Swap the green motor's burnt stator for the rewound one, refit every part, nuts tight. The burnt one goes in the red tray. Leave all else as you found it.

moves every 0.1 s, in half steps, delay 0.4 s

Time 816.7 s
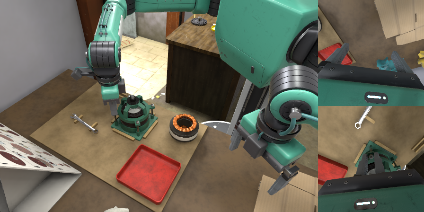C544 R466631383500600500502500600017e468572477 L555607316500600500547500412110e641571288

R501498502499608502500
R501498502499608502500
R501498502500608500500e501496496
R499500504500608500500
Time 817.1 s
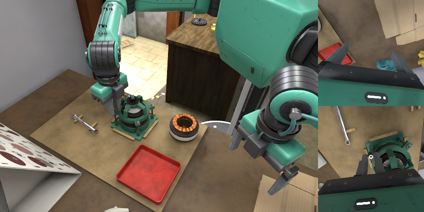C544 R466632383500600500575500566017e468570477 L555607316500600500547500412110e641572288

R499498502500606500500
R501498502500608500500e501496496
R501498502500608500500
R501498502500608500500
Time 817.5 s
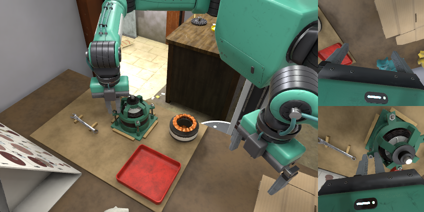C544 R466632383500600500600500490017e468569477 L555607316500600500547500412110e641572288

R501498502500600500491e502494494
R501498502500562500500
R501498502499516502500
R501498502498460499500
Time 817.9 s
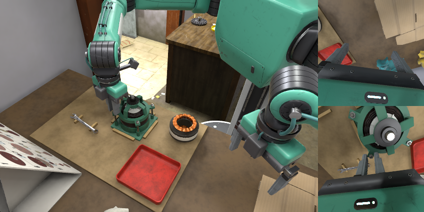C544 R466632383500600500560500420017e468569477 L555607316500600500547500412110e641571288

R501498502498414499500
R501498502500394500500e501504498
R501498502500392500500
R501498502500390500500
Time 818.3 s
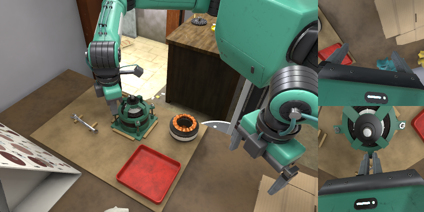C544 R466632383500600500548500412009e468568477 L555607316500600500547500412110e641572288

R501498502500390500500e501504498
R501498502500390500500
R501498502500392500500
R501498502500392500500e501504498
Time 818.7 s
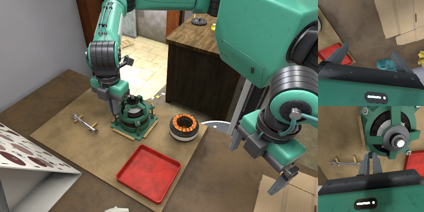C544 R466632383500600500597500475009e468570477 L555607316500600500547500412110e641572288

R501498502500392500500
R501498502500390500500
R499498502500392500500e500506500
R499498502500392500500
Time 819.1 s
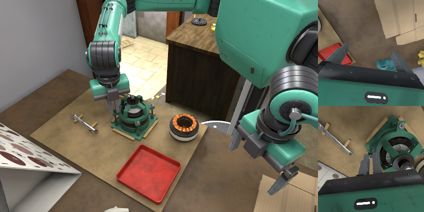C544 R466632383500600500583500555009e468570477 L555607316500600500547500412110e641572288

R499498502500390500500
R499498502500390500500e501502498
R499498502500392500500
R499498502500392500500
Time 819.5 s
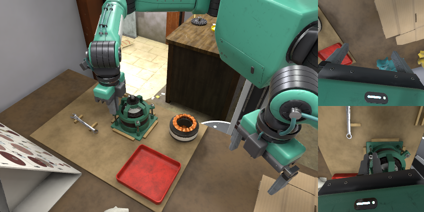C544 R466632383500600500526500597009e468571477 L555607316500600500547500412110e641572288

R499498502498390499500e500504500
R499498502498390499500
R500498500500398500500
R502494501500438500500
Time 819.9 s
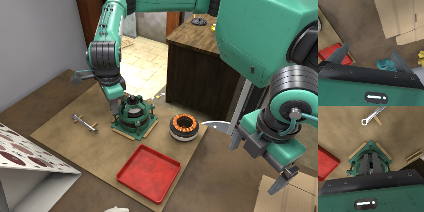C544 R466631383500600500437500578009e468572477 L555607316500600500547500412110e641572288

R502492501500480500500
hold
R501498502498500499500
hold
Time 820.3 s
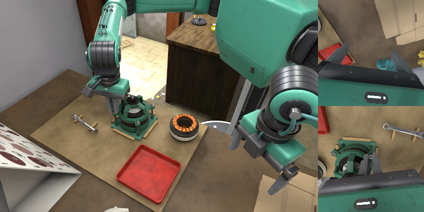C544 R466631383500600500402500520009e468573477 L555607316500600500547500412110e641572288

hold
R500484500500516500500e502488494
R497474497500534500500e503482490
R488480484500564500500e506490475
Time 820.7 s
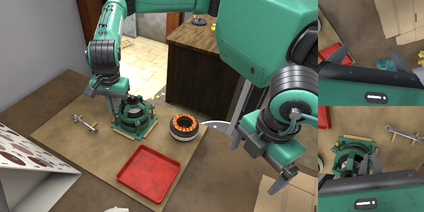C544 R466631383500600500402500519009e468573477 L555607316500600500547500412110e641572288

R480496471500592500500e509502465
R475510465499602502500e510506459
R476520468499604502500e511508457
R480526471500606500500e512514462
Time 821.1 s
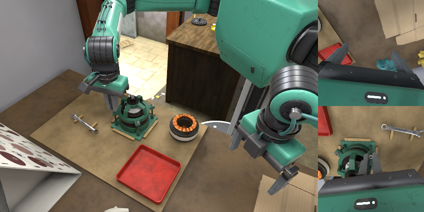C544 R464627381500600500411500545009e468570475 L555607316500600500547500412110e641572288

R481530473500608500500e512520462
R482534476499606502500e512518462
R484538478499606502500e512520468
R487542481499606502500e512524468
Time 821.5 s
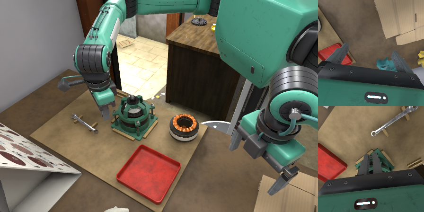C544 R460631374500600500460500592009e470571469 L555607316500600500547500412110e641572288

R490542486499604502500
R494540492500596500500
R497534497500582500500
R500526500499550502500
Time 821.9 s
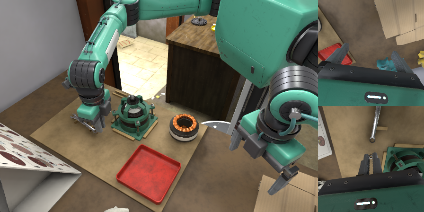C544 R455640368500600500549500587009e473576460 L555607316500600500547500412110e641572288

R501522502499522502500
hold
R501500502498502499509e501496496
R501498502
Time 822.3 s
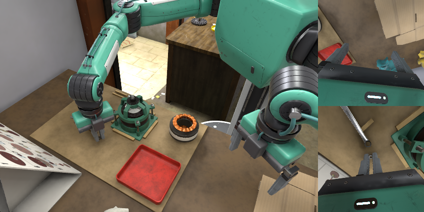C544 R454648367500600500588500548009e474581458 L555607316500600500547500412110e641572288

hold
hold
hold
hold
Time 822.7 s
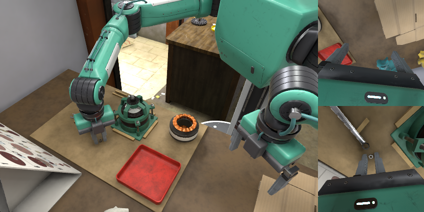C544 R454650367500600500591500542018e474581458 L555607316500600500547500412110e641572288

R504486495500514500500
R510474486500532500500
R525464480500562500500
R539460481500592500500e508480480
R550458488500604500500e505476489
R554456495500610500500e502474492
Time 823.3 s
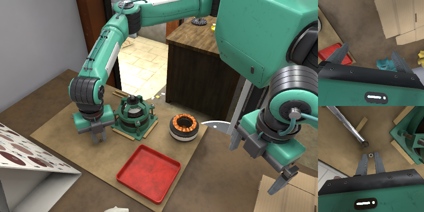C544 R455648365500600500595500532018e474580456 L555607316500600500547500412110e641572288

R556456502500610500500e501474498
R556458507500610500500e499476502
R557460513500610500500e498476506
R555460519500612500500e497472510
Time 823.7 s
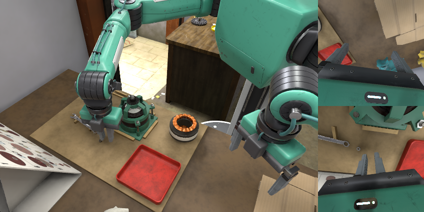C544 R465639361500600500591500458018e475575454 L555607316500600500547500412110e641571288

R554464527500612500500e495474515
R551468532500608500500e494474519
R536482538498594499500e492478527
R521492540498576499500
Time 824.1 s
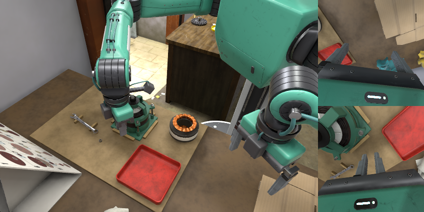C544 R477630363499600500528500404018e474568457 L555607316500600500547500412110e641572288

R511498526501546498500
hold
hold
hold
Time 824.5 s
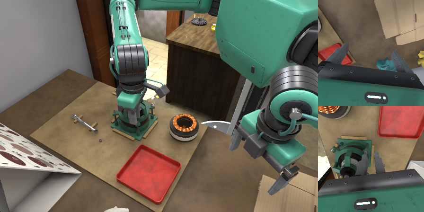C544 R486626371499600499459499409018e472563463 L555607316500600500547500412110e641572288

R503514503
R503530503
R503530503
R501520502
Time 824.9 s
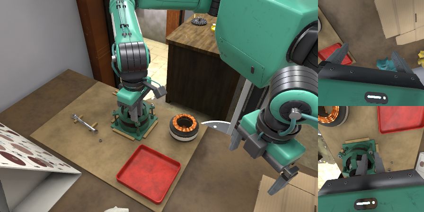C544 R486626371500600500452500412018e472563464 L555607316500600500547500412110e641572288

R501508502
hold
R501498502500500500490
hold
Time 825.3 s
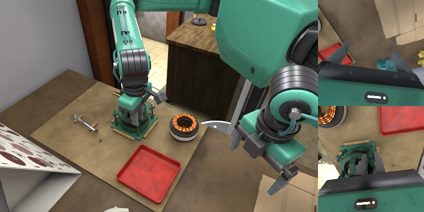C544 R486632371500600500453500412018e472566463 L555607316500600500547500412110e641572288

hold
hold
hold
R501498502500500500497
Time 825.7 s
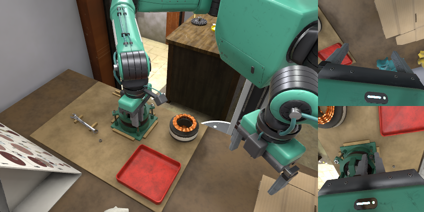C544 R486632371500600500453500412010e472566463 L555607316500600500547500412110e641572288

hold
hold
R501498502498452499500
R501498502498404499500e500504500
R501498502500388500500
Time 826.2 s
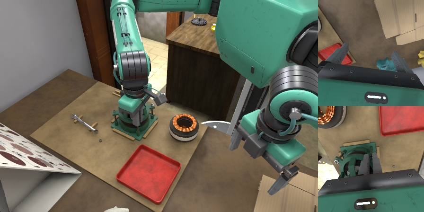C544 R486632371500600500453500412009e472566463 L555607316500600500547500412110e641572288

R502498501500386500500
R500498500500386500500e501508496
R500498500498388499500
R500498500498386499500
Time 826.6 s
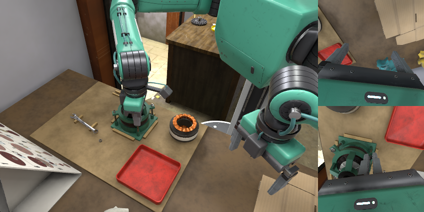C544 R486632372500600500508500400009e472567464 L555607316500600500547500412110e641572288

R502498499498386499500e500510494
R502498499500386500500
R502498499500386500500e501504496
R502498499499386498500
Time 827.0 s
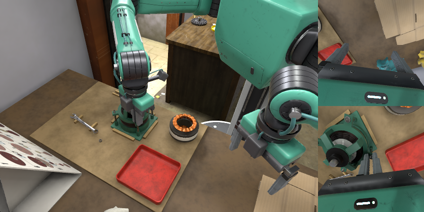C544 R486632372500600500581500441009e472570464 L555607316500600500547500412110e641572288

R504498499499386498500e501506498
R505498497498386499500
R505498497498388499500
R505498497499386498500e501508498
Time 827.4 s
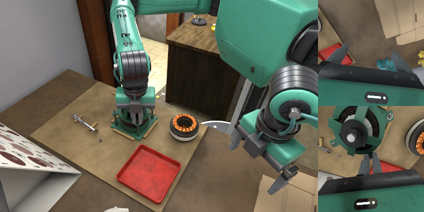C544 R486632372500600501599500514009e472570464 L555607316500600500547500412110e641571288

R506498500499386498500
R506498500499386498500e501506498
R506498500499386498500
R506498500499386498500e501506498
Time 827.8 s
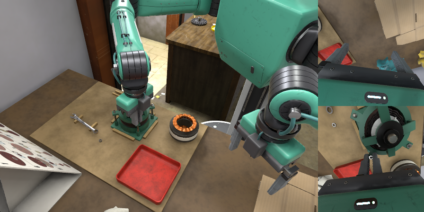C544 R486632372500600501544500590009e472571464 L555607316500600500547500412110e641572288

R506498502501388498500
R506498502500386500500
R506498502499386498500e500504500
R506498502499386498500
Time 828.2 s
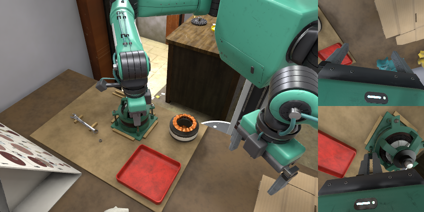C544 R486632371500600500460500592009e471572464 L555607316500600500547500412110e641572288

R505498504501394498500
R505498504501434498500
hold
hold
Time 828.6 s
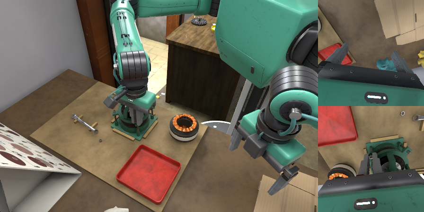C544 R486632371499600500404500528009e471573464 L555607316500600500547500412110e641572288

hold
R501498502500500500500
hold
hold
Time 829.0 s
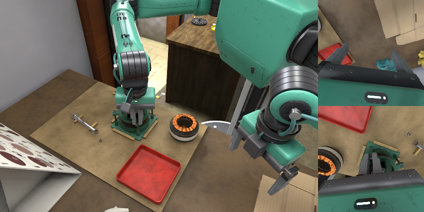C544 R486632371500600500400500499009e471574464 L555607316500600500547500412110e641572288

hold
R501498502500506500508
R503498503500520500500
R503498503500556500500
R501500502500592500500e501502496
R499500502500610500500
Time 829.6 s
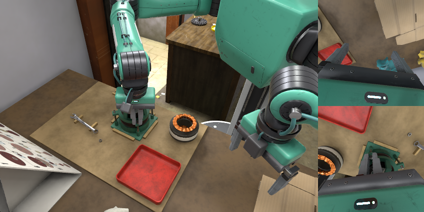C544 R486632371500600500400500499009e471574464 L555607316500600500547500412110e641572288

R499498502500614500500e501500496
R501498504499612502500
R501496504499612502500e501496496
R501498502500612500500
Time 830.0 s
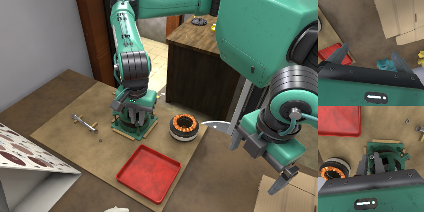C544 R486632371500600500408500539017e471574464 L555607316500600500547500412110e641571288

R501498502500614500500e502498494
R501498502500612500500
R501498502499612502500e501498496
R501500502499612502500
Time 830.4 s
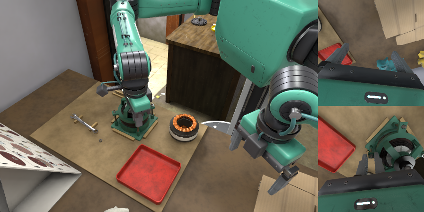C544 R486632371500600500470500595017e471573464 L555607316500600500547500412110e641571288

R501498502500612500500e502498494
R501498502500614500500
R501496502500614500500e502494499
R501498504500612500500 Le496508499
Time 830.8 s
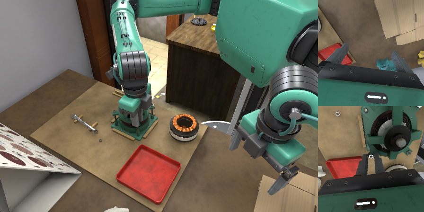C544 R486632371500600500553500585017e471573464 L555607316500600500547500412110e641571288

R499498504499612502500
R501496502499612502500
R503502503500612500500
R502498501498614499500e501500498
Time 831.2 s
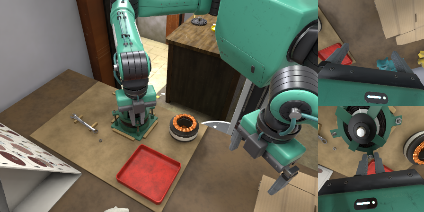C544 R486632371500600500600500505017e472571464 L555608316500600500547500412110e641572288

R501498502498612499500
R501498504500612500500e501496496
R501498504500614500500
R501498502500612500500e502496494
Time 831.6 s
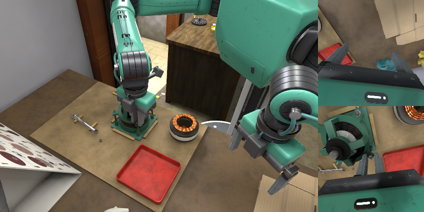C544 R486632371500600500576500435017e472571464 L555607316500600500547500412110e641572288

R501500502500604500491
R501498502499566502500
R501498502499518502500
R501498502500458500500
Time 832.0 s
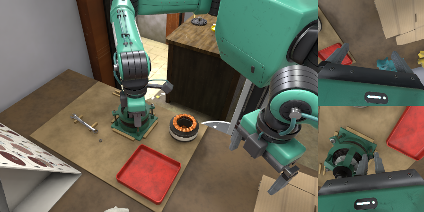C544 R486632372500600500490500401017e472570464 L555607316500600500547500412110e641571288

R501498502500410500500e502504494
R499498502500390500500
R499498502501386498500e501508498
R500498500501384498500
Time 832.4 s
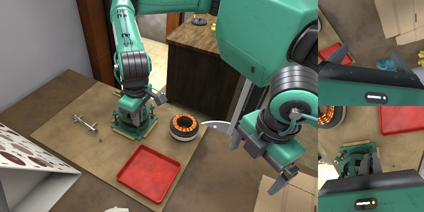C544 R486632371500600500457500410009e472570464 L555607316500600500547500412110e641571288

R500498500498386499500e500504500
R500498500498386499500
R500498500500384500500
R501498498498386499500e501504498
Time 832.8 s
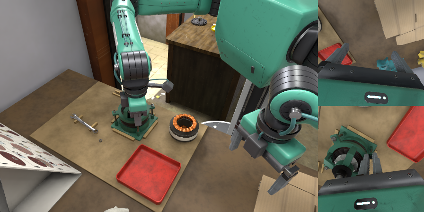C544 R486632372500600500527500404009e472570464 L555607316500600500547500412110e641572288

R502498499498388499500
R502498499498384499500
R502498499498384499500e501504498
R502498499498386499500
